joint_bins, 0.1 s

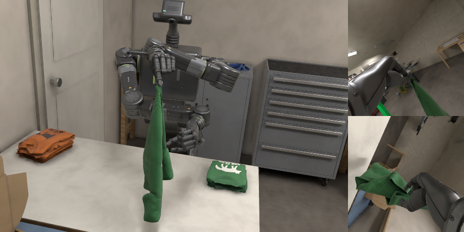R joints 67 -16 -84 67 -17 -100 6, 556 93 1015, 56 -80 -21, 82 57 -1, 16, tips 15 25 124, 15 68 125, 6 43 75, -10 40 66, -21 39 60. L joints 98 10 -72 85 10 -101 72, 629 50 1271, 66 26 -71, -66 -26 -71, 0, tips 13 -41 126, 16 -52 126, 6 -45 63, -10 -43 56, -22 -41 51. Torso joints 311. Base. Camera 1689 217 1590, -92 -10 -37, -13 99 7

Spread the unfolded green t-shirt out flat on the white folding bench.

128 129 128 129 128 128 128 41 128 128 128 128 128 128 128 128 128 128 128 128 128 128 128 128 128 128 128 128 128 128 1 128 128 128 128 128 128 128 128 128 128 128 128 128 128 128 128 128 128 128
